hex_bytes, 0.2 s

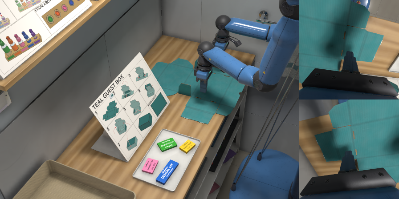R 303 1223 1691, 2 100 4, -44 4 -90, 0. L 187 1224 1453, -2 100 -4, -43 -5 -90, 0. Base. Camera 1309, -4 66 75, 100 6 0

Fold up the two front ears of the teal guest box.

A3A6A286A8387FB7FFFFFA4295C86A7BE801801FEC800800800
